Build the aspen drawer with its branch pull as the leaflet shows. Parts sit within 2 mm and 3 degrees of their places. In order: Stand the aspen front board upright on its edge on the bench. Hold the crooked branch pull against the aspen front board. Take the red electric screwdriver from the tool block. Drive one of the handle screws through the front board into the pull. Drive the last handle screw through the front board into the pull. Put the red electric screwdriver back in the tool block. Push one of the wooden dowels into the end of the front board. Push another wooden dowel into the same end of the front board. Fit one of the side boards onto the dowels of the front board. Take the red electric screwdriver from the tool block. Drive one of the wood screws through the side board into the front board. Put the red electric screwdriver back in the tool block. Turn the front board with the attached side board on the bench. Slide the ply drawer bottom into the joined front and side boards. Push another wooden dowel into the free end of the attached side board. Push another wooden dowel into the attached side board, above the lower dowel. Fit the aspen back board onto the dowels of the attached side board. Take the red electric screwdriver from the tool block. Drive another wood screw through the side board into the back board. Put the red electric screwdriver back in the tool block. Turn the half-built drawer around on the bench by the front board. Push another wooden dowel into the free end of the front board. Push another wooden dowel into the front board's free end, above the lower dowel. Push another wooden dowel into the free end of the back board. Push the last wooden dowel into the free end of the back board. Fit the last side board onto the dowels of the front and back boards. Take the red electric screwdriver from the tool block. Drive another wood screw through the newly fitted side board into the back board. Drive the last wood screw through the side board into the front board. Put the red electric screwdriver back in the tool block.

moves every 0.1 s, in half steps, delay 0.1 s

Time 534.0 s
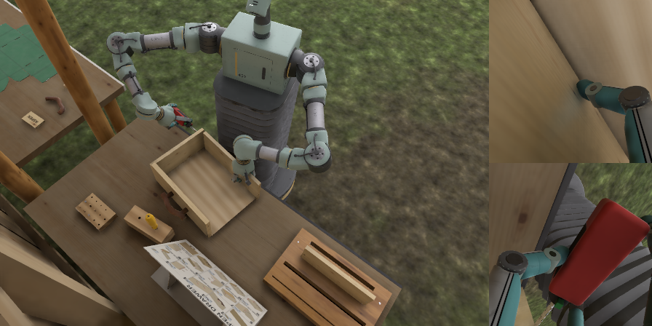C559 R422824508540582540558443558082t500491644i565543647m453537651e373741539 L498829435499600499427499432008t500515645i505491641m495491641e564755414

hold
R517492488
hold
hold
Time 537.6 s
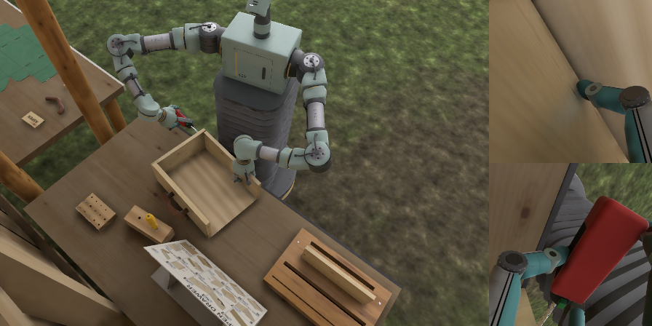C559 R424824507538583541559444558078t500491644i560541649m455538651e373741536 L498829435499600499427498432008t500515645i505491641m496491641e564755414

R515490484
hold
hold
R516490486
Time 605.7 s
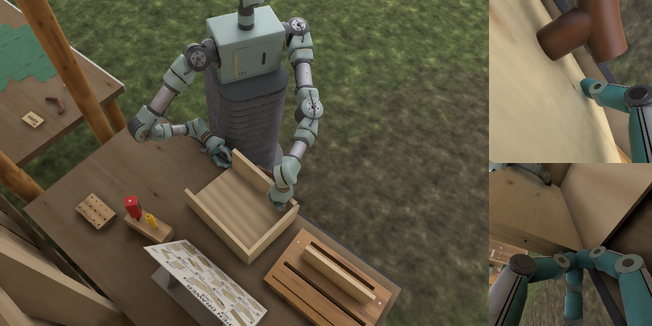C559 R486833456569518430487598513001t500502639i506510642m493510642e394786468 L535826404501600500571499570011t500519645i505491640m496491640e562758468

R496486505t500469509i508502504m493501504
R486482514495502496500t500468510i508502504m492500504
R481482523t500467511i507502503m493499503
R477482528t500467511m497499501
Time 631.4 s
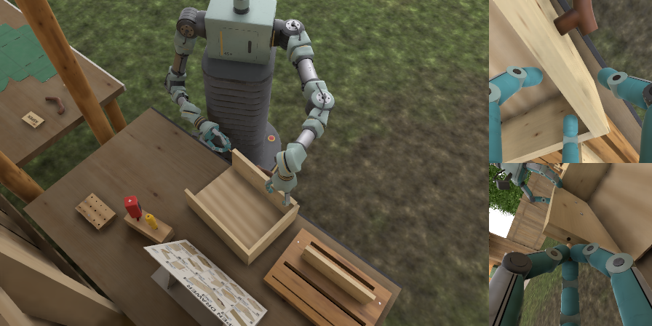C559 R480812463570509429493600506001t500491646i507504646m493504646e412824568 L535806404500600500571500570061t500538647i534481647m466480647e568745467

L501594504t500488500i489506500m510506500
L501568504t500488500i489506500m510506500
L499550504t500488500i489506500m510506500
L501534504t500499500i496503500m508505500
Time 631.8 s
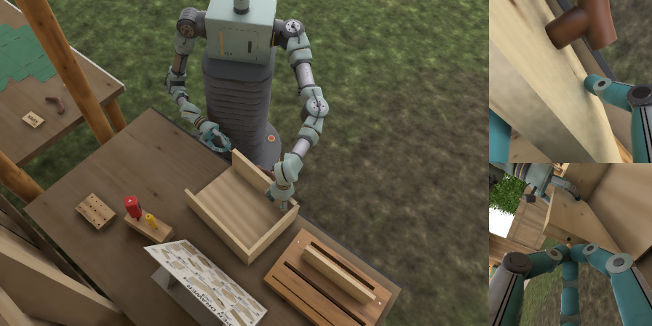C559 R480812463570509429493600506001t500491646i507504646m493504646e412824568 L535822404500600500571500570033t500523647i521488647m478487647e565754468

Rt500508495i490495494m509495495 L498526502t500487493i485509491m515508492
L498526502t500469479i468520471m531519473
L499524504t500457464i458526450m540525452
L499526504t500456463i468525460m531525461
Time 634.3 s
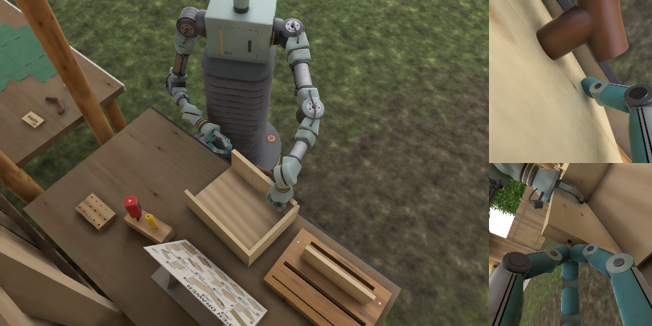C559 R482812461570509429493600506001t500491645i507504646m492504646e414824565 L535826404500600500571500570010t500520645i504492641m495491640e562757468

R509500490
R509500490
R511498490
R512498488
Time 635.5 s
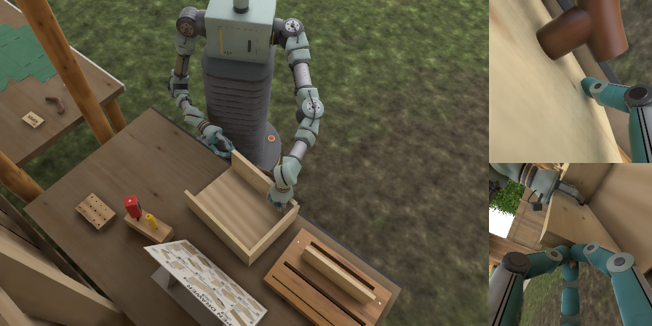C559 R484812458570509429494600506001t500492645i508504646m493504646e417825562 L535826404500600500571500570010t500520645i504491641m495491640e562757468

hold
R502500500
hold
hold
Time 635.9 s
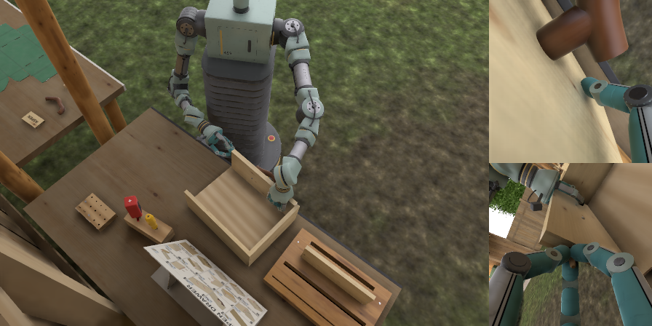C559 R484812458570508429494600506001t500492645i508504646m493504646e417825562 L535826404500600500571500570010t500520645i504491641m495491640e562757468

Ri488495493 L499528506
hold
hold
Li468525457m532525459
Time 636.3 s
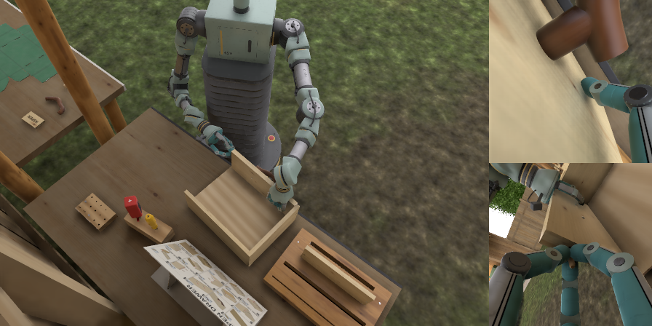C559 R484812458570508429494600506001t500492645i508504646m493504646e417825562 L535826404500600500571500570010t500520645i504491641m495491640e562757468

hold
Li469525457m531525459
Rt500503499i494498497m505498498
Rt500501500i499500500m501500500 Li468525457
Rt500498500i501501500m499501500 Lm532525459
Rt500497500i502501500m498501500
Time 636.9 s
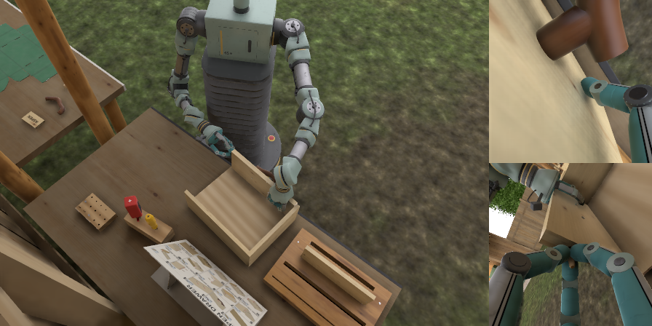C559 R484812458570508429494600506002t500491646i508504646m492504646e417825562 L535826403500600500571500570010t500520645i504492640m495491640e562757468

Ri502501499m498501499
R500498500t500498500 Li467525457
Ri502502500m498501500 Lm533525459
Rt500498501m498501501
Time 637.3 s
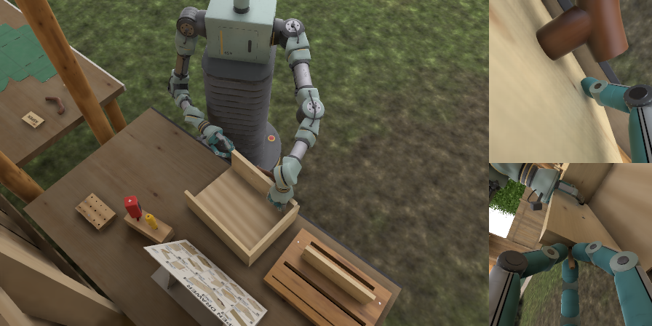C559 R484812458570509429493600506007t500488646i510505646m490505646e417825562 L535826403500600500571500570010t500520645i504491640m495491640e562757468

Ri502502501m498501501
Rm498501501
R498500502t500499500
R493500507m499501500
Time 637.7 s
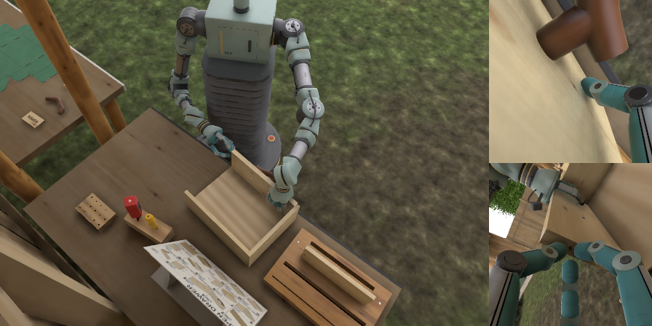C559 R484812458570509429493600506011t500486647i512507646m488506646e417825562 L535826403500600500571500570010t500520645i504491640m495491640e562757468

R488502512
R485504517
R485504519
R487504516
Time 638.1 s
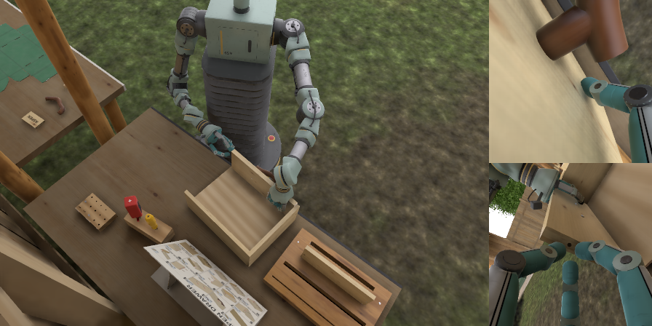C559 R483812459570509429493600506013t500486646i512507647m487507646e415824564 L535826403500600500571500570010t500520645i504491640m495491640e562757468

R490502512
R493502507
hold
hold
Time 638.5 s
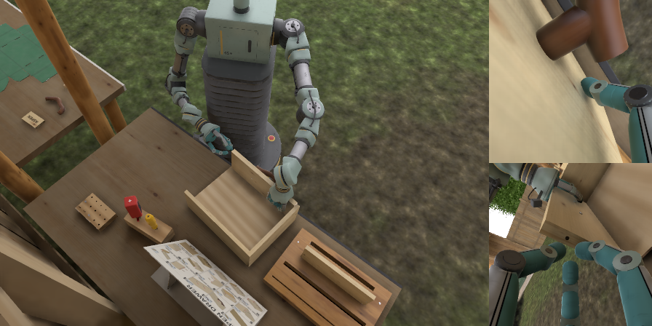C559 R481813461570509429494600506013t500486646i512507647m487507646e413824566 L535826403500600500571500570010t500520645i504491640m495491640e562757468

hold
hold
hold
hold
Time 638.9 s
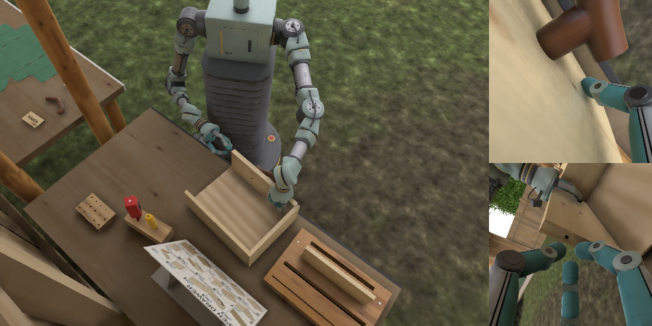C559 R481813462570509429493600506013t500486646i512507647m487507646e413824566 L535826403500600500571500570010t500520645i504491640m495491640e562757468

R501500496
R503500495
hold
hold
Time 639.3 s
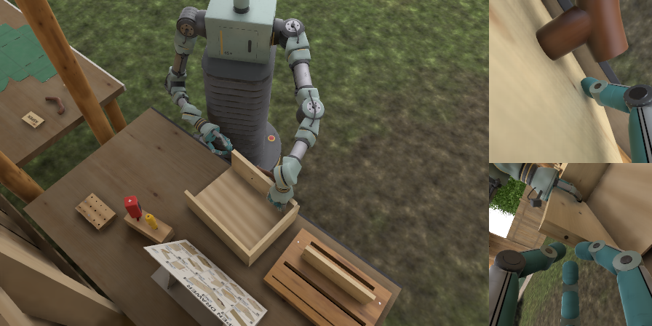C559 R481813461570509429493600506013t500486646i512507647m487507646e413824566 L535826403500600500571500570010t500520645i504491640m495491640e562757468

hold
R500500500
hold
Rt500510498i491495497m509495497
Rt500523489i481489486m520489486
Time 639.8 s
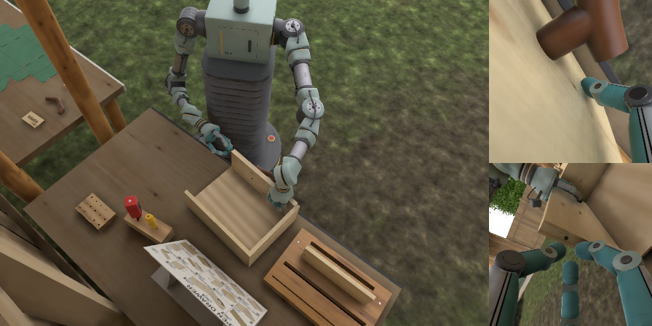C559 R481813461570509429493600506013t500486646i512507647m487507646e413824566 L535826403500600500571500570010t500520645i504491640m495491640e562757468

hold
Ri486492488
hold
Rt500513491i487491489
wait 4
R503500495
R511500490
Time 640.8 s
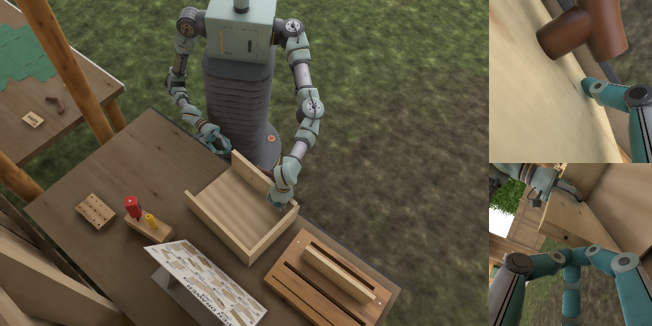C559 R481813461570509429493600506000t500496643i506505642m494505643e413824566 L535826403500600500571500570010t500520645i504491640m495491640e562757468

R515498483
R521498480
R521498478
R523498478
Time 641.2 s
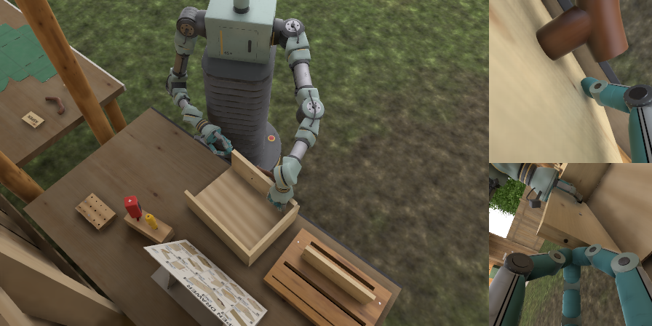C559 R483813460570509429493600505000t500496643i506505642m494505643e415824564 L535826403500600500571500570010t500520645i504491640m495491640e562757468

R521500478
R521498478
R519498481
R519500481
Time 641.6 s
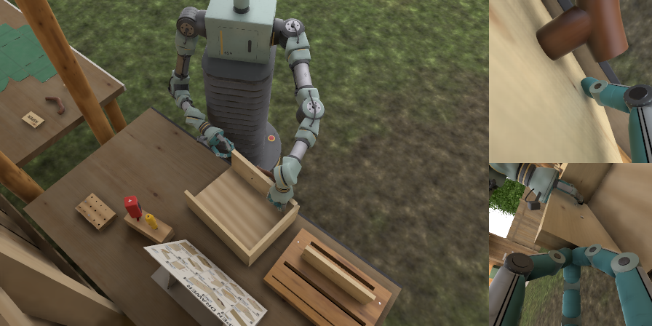C559 R486813456570508429494600505000t500496643i506505642m494506643e418825561 L535826403500600500571500570010t500520645i504491640m495491640e562757468

R519502481
Rt500518488
R517502483t500520486
R517502483
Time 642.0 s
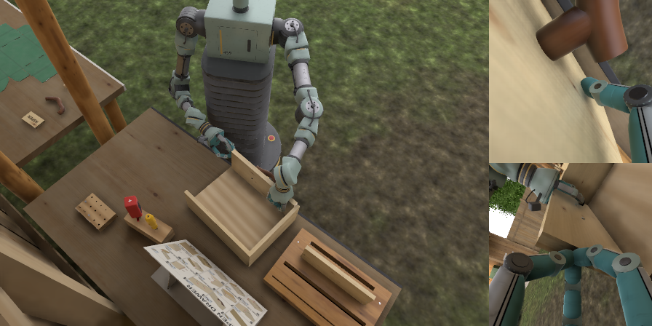C559 R486813456570508429494600505000t500498641i506506642m494507642e419825560 L535826403500600500571500570010t500520645i504491641m495491640e561757468

R519504481
hold
R519504481
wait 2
R521504480
hold
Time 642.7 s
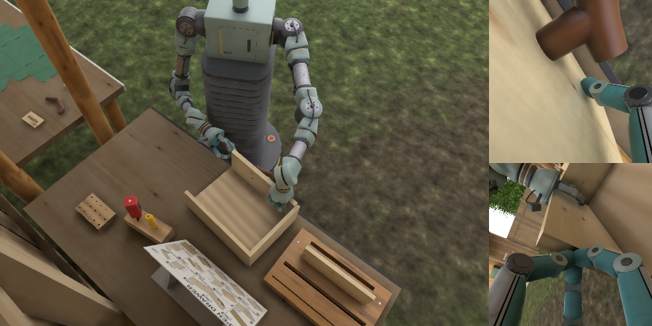C559 R486813456570508429494600505000t500499641i506507642m494507642e419825559 L535826403500600500571500570010t500520645i504491641m495491640e561757467

hold
hold
R507502495t500501499i508501505m492501505
R509504494t500479507i508502505m492502505
R503502504i508502505m491502505
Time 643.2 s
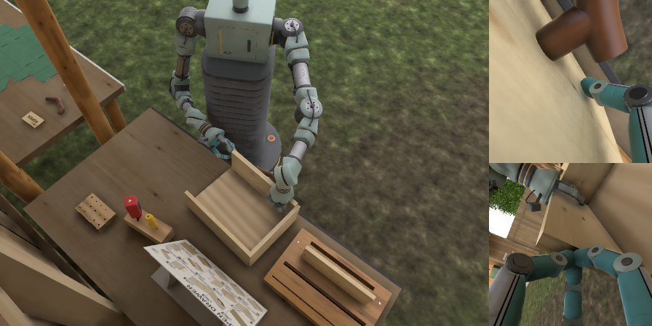C559 R486813456570508429493600505000t500498641i507507642m493507642e419825559 L536826403500600500571500570010t500520645i504491640m495491640e561757467

R494498513t500483506i509503505m491502505
R486494523t500485506i509503505
R479494530t500490504i504501502m498500501
R477496530t500505498i491495495m509495495
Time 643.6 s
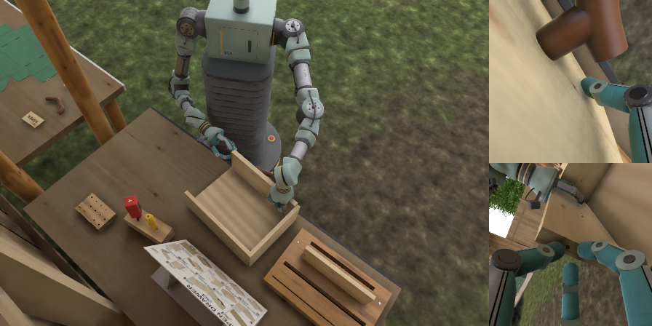C559 R485813457570509429493600506020t500481647i515509647m485509647e418825561 L536826403500600500571500570010t500520645i504491640m495491640e562757468

R478498526t500517492i481489488m518490488
R485498517502500500500t500503500i500500501m500500501
Rt500502499i497498499m503498499
Rt500494504i508505505m493505505
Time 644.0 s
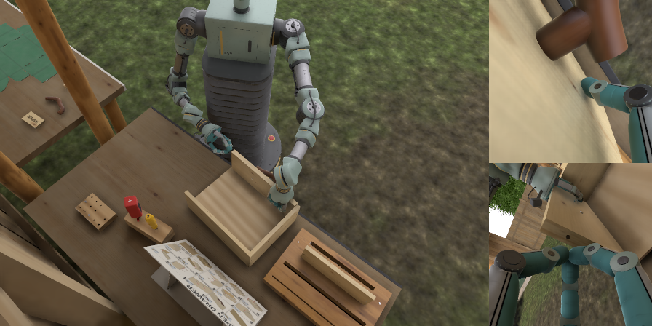C559 R482813461570509429493600506003t500489644i508504643m492504643e414824565 L536826403500600500571500570010t500520645i504491640m495491640e562757468

hold
hold
hold
Rt500499500
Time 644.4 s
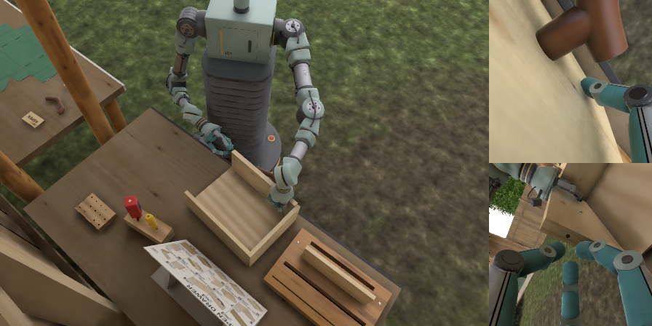C559 R482813461570509429494600507015t500485647i514508647m487508647e414824566 L536826403500600500571500570010t500520645i504491640m495491640e562757468

hold
R497496505
R492490512 L497522509
R488488514 L497516507
L499508506
L499502504500500500500
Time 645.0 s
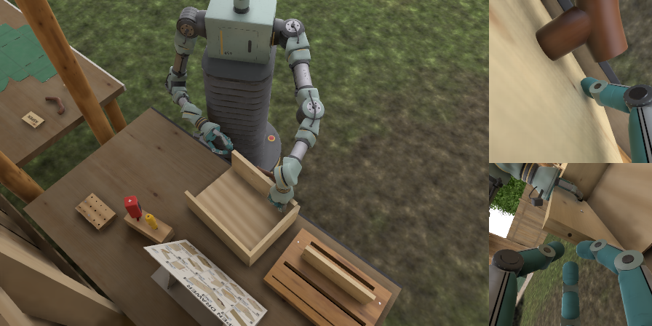C559 R481812463570509429494600506016t500484647i514508647m487508647e413824567 L536826403500600500571500570010t500520645i504491641m495491640e562757468

L499498504
L498496502
hold
hold
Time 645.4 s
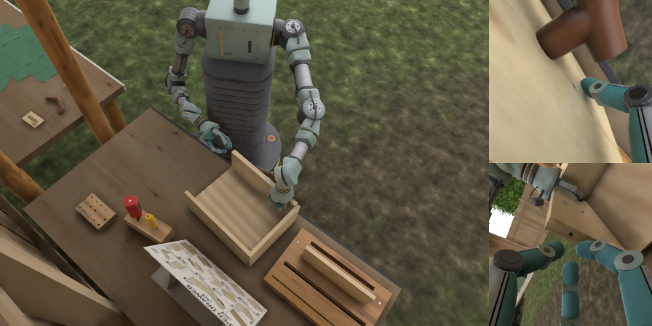C559 R480812463570509429494600507016t500484647i514508647m487508647e413824568 L536826403500600500571500570010t500520645i504491641m495491640e563757468

hold
hold
hold
R498496502
R497496505
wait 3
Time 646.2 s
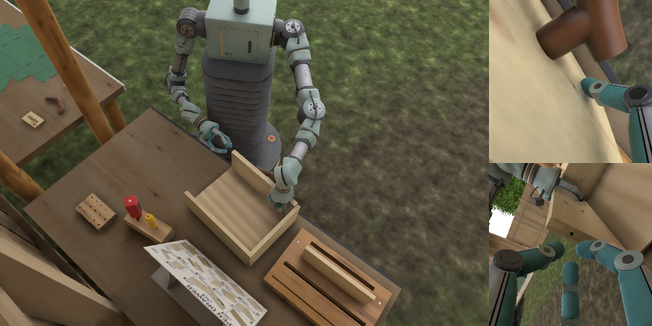C559 R480811463570509429493600507016t500484647i514508647m487508647e412824568 L536826403500600500571500571010t500520645i504491641m495491640e563757468

hold
R495494507 Lt500475486i479516482m520515483
R488490514 Lt500501500i499500500m501500500
R478484526 L499494504t500502500i501499500m499500500
R469480536 L499490504t500502500i502499500m498499500
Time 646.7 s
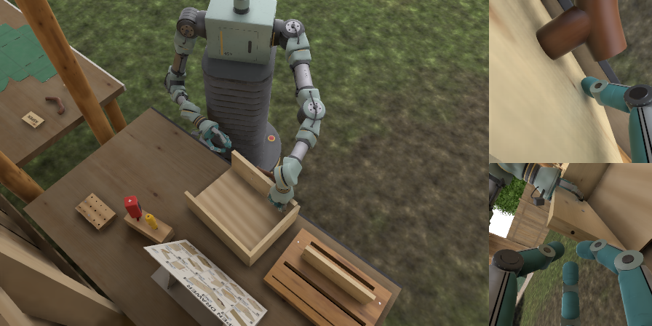C559 R479811464570509429493600507016t500484647i514508647m487508647e412824568 L536826403500600500571500570013t500522646i505491642m494491641e563757468

R463474543 L501476504t500502499i502499499m498499499
R461472547 L501458504t500507500i511495502m491496502
R460470549 L501426504t500519500i521491504m480492504
R462472549 L501400504t500525501i529488505m472488505
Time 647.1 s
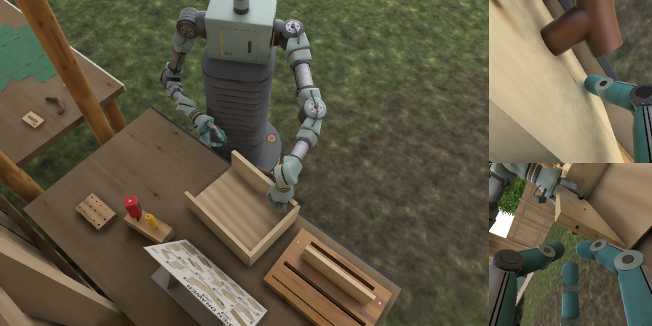C559 R474807470569509429493600507016t500484647i514508647m487508647e407822573 L535823403500600500571500570024t500527646i511488642m488488642e564755467

R467476542 L501376504t500524500i530487503m471487503
R475480533 L503366508t500513500m479490501
R485486521 L512376524498502500500i513495500m487494500
L528396546498504502500t500501500
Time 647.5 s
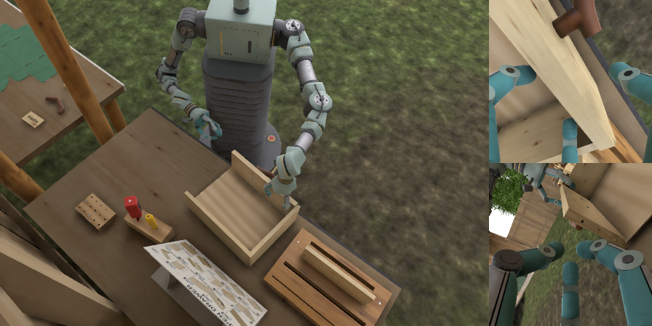C559 R469804476570509429493600507016t500484647i514508647m487508647e401819579 L535806403500600500571500570084t500552646i542475647m459475646e567746467

R497496505 L550430579497508505500
L568460604495510507500
L582482624495512507500
L587492633495514509500
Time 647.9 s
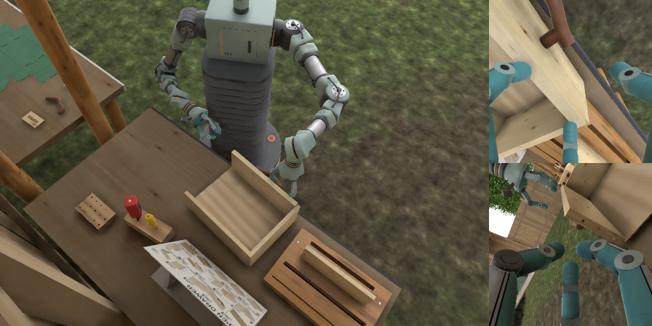C559 R468804477570509429494600507016t500484647i514508647m487508647e399818580 L542795414498600497574503567089t500552646i545474647m455473646e582740471

L588494637495514509500
L588496637495516509500
L588502635493516509500
L586510627493516509500
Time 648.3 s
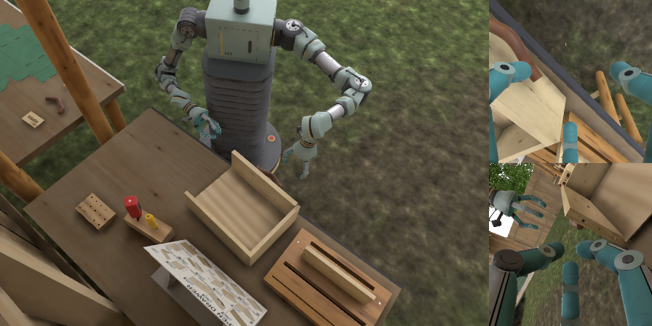C559 R468804477570509429493600507016t500484647i514508647m487508647e399818580 L555794433494600494578509562089t500552646i546474647m455473646e606742485

L586536611493516509500
L586562589493516509500
L585592569491518510500
L584608555491518508500
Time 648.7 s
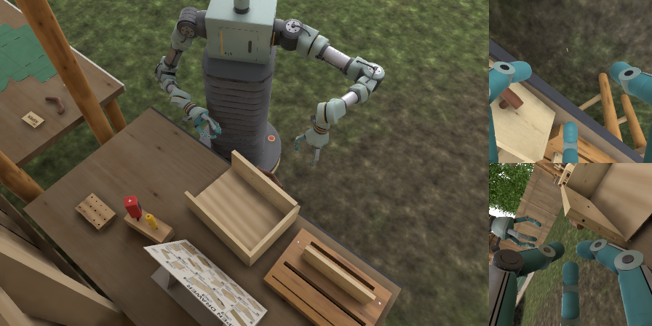C559 R468804477570509429493600507016t500484647i514508647m487508647e399818580 L568800449488599491583515554089t500552646i546474647m455473646e622745503

L583620549489518508500
L585622545489518508500
L587624544489518508500
L586624542489518510500
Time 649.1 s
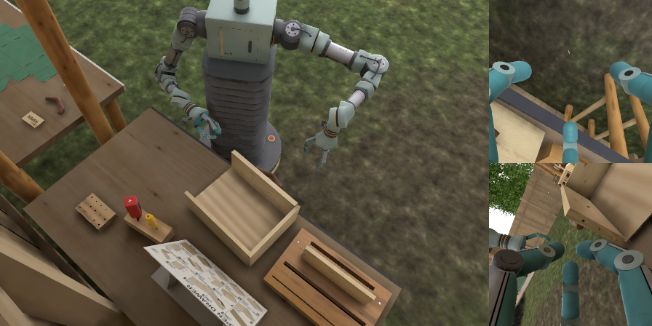C559 R468804477570509429493600507016t500484647i514508647m487508647e399818580 L581818456483598488586521546089t500552646i546474647m455473646e631747518

L584626543488518510500
L580628541487518508500
L571632539485518509500
L561636536485518507500
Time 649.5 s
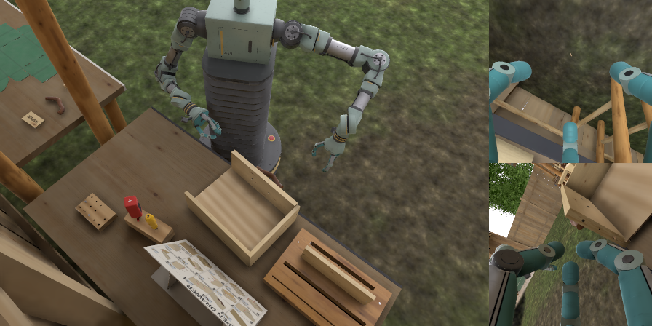C559 R468804477570509429493600507016t500484647i514508647m487508647e399818580 L593838462476596484589528536089t500552646i546474647m455473646e634748527

L552642534485518507500
R498498502 L546646531485518507500
L541648530485518507500
L539648528483518507500
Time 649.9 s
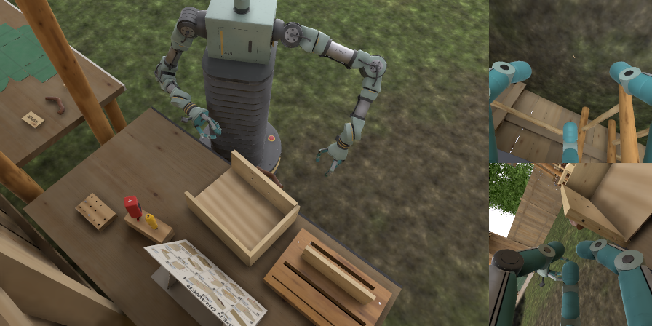C559 R468804477570509429493600507016t500484647i514508647m487508647e399818580 L601859467470593480591534525089t500552646i546474647m455473646e633754527

L539650528483518507500
L539648528483518507500
L537644528483518505500
L535636527485518505500
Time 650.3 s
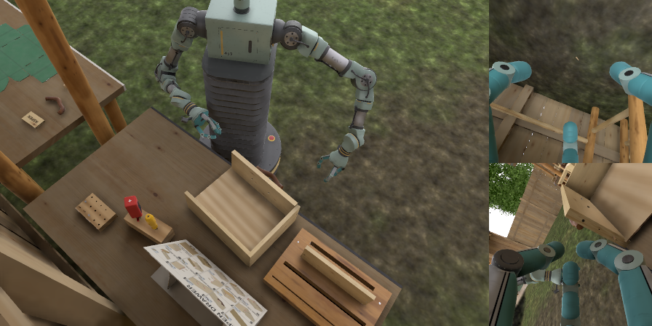C559 R468804477570509429493600507016t500484647i514508647m487508647e399818580 L606882470464590476591540514089t500552646i546474647m455473646e628770527

L531618525487516504500
L524596522488512504500
L515564518
L508536511494504501500
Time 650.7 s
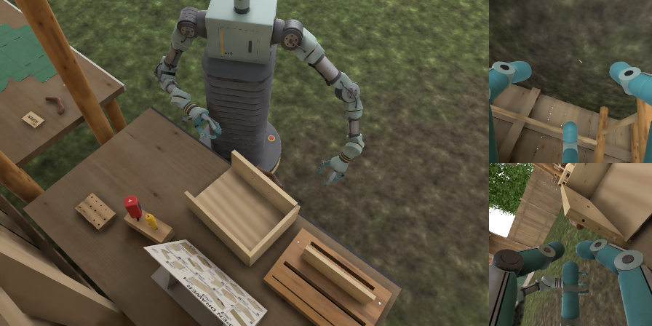C559 R468804477570509429493600507016t500484647i514508647m487508647e399818580 L611900473459587473590543504089t500552646i546474647m455473646e617791528

hold
hold
L502498502
hold
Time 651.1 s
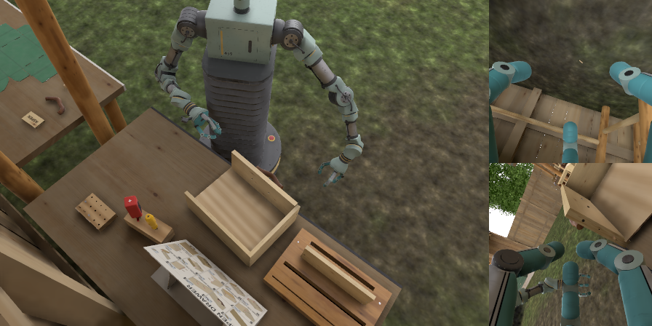C559 R468804477570509429493600507016t500484647i514508647m487508647e399818580 L612903474459587472590544502089t500552646i546474647m455473646e611797527

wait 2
Lt500503501i502498501m497499501
Lt500511502i509494502m490495502
Lt500521502i518489502m482490502
Lt500524500i522488500m479488500
Li517491498m483490499
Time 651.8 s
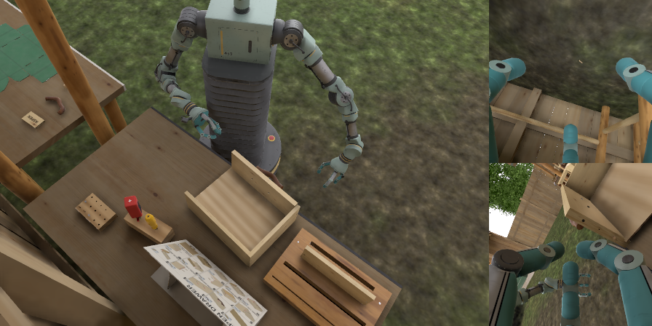C559 R468804477570509429493600507016t500484647i514508647m487508647e399818580 L612903474459587472590543502110t500563648i554468649m446469648e611797527

Lt500510498i509495498m491494498
hold
hold
Lt500498500i499501500m501501500
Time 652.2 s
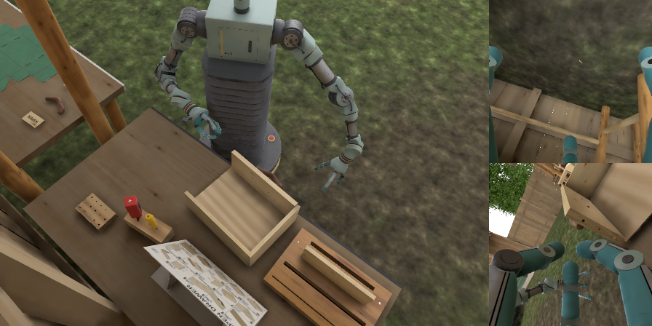C559 R468804477570509429493600507016t500484647i514508647m487508647e399818580 L612903474459587472590543502142t500581647i571459647m430459647e611797527

Lt500487500i491505500m508505500
Li490506500m510506500
Lt500490499i491505499m509506499
Lt500494499i492505499m509505499
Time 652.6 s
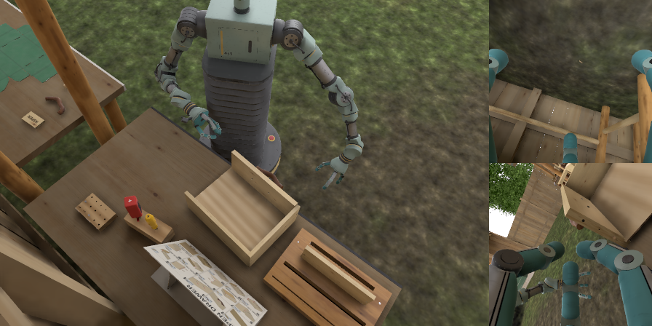C559 R468804477570509429493600507016t500484647i514508647m487508647e399818580 L612903474459587472590543502130t500572647i564463648m436463647e611797527

Lt500495500i491505500m509506500
Lt500495500i490506500m511506500
Lt500494500i490506500m511506500
Lt500493500i490505500m510506500
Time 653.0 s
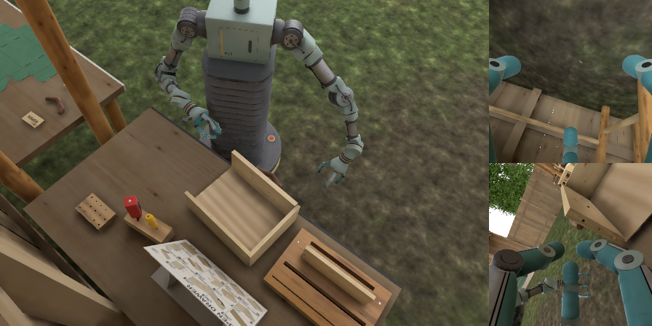C559 R468804477570509429493600507016t500484647i514508647m487508647e399818580 L612903474459587472590543502109t500565647i553469647m447470647e611797527

Lt500492500i490506500m510506500
Lt500492500i490506499m510506497
Lt500492500i490506495m510506494
Lt500492500i490506491m510506490
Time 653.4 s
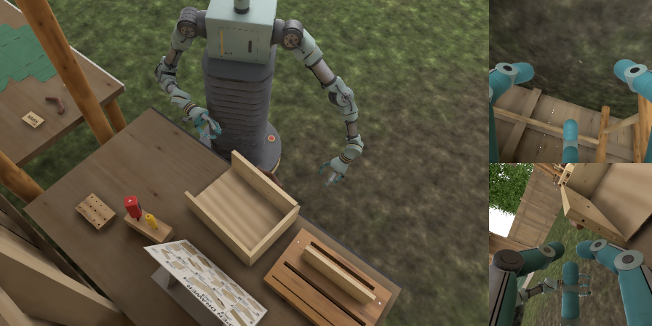C559 R468804477570509429493600507016t500484647i514508647m487508647e399818580 L612903474459587472590543502084t500556647i542476647m459477646e611797527

Lt500492500i488506487m511506488
Lt500488495i490506490m510506492
Lt500488491i490505494m510505495
Lt500488489i491505498m509505499
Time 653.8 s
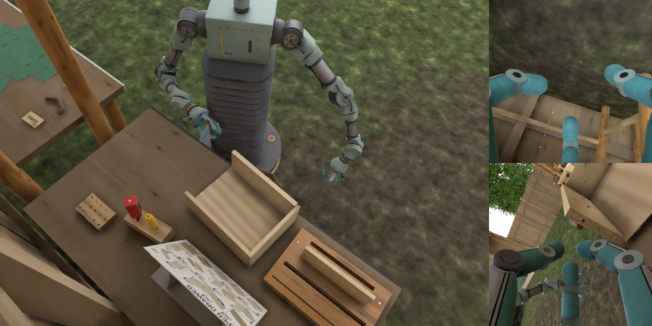C559 R468804477570509429493600507016t500484647i514508647m487508647e399818580 L612903474459587472590543502056t500545646i528484634m473484634e611797527

Lt500488490i490506499
Lt500490494i496503500m504503500
Lt500493497i496503500m504503500
Lt500495499
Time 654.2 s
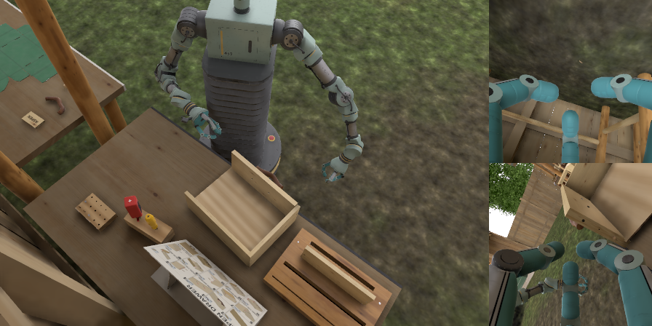C559 R468804477570509429493600507016t500484647i514508647m487508647e399818580 L612903474459587472590543502032t500529633i518490632m481489633e611797527

Lt500495500i498501500
Lt500495500
Lt500497500i498501499m502501499
Lt500492496i490506493m510506493
